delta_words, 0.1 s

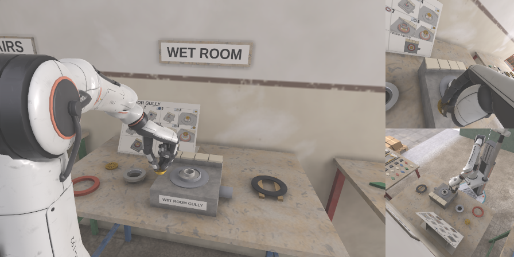R -109 405 708, 0 100 0, 82 0 58, 1, tips 21 54 176, 34 77 178, 9 76 177, -14 59 81, -31 59 73. Base. Camera 548, 1 35 94, 100 -3 0

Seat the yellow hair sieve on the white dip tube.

R right 48 up 7 away 12 tipright 1 close 1t501507498i499496498m500498499r500501499l501500500 B500500500
